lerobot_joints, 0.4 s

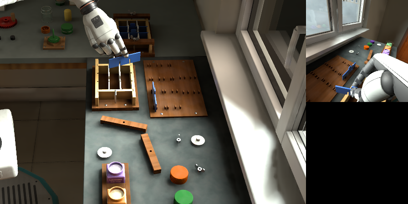R joints -35 11 98 -75 92 118, 624 163 133, 47 1 -88, 5 -100 2, 0, tips 21 57 176, 24 76 178, 9 64 89, -14 61 79, -31 60 72. Torso joints 278. Base. Camera 273 -1226 1131, 25 72 -65, 96 -28 5
{"j1.pos": -34.9, "j2.pos": 11.3, "j3.pos": 97.8, "j4.pos": -74.9, "j5.pos": 92.1, "j6.pos": 117.7, "grip.pos": 0, "thumb_x.pos": 21.4, "thumb_y.pos": 56.5, "thumb_z.pos": 176.0, "index_x.pos": 24.1, "index_y.pos": 75.8, "index_z.pos": 178.1, "middle_x.pos": 9.0, "middle_y.pos": 64.1, "middle_z.pos": 89.4, "ring_x.pos": -14.2, "ring_y.pos": 61.0, "ring_z.pos": 79.2, "little_x.pos": -31.3, "little_y.pos": 59.6, "little_z.pos": 72.0, "t1.pos": 278.2, "forward.pos": 0.0, "left.pos": 0.0, "turn_left.pos": 0.0}

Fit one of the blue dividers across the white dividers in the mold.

{"j1.pos": -37.0, "j2.pos": 16.8, "j3.pos": 91.4, "j4.pos": -78.6, "j5.pos": 113.1, "j6.pos": 120.5, "grip.pos": 0, "thumb_x.pos": 23.3, "thumb_y.pos": 72.0, "thumb_z.pos": 170.6, "index_x.pos": 26.2, "index_y.pos": 60.4, "index_z.pos": 172.0, "middle_x.pos": 9.0, "middle_y.pos": 64.0, "middle_z.pos": 89.2, "ring_x.pos": -14.6, "ring_y.pos": 60.8, "ring_z.pos": 79.3, "little_x.pos": -30.8, "little_y.pos": 59.5, "little_z.pos": 72.1, "t1.pos": 278.2, "forward.pos": 0.1, "left.pos": 0.0, "turn_left.pos": 0.0}
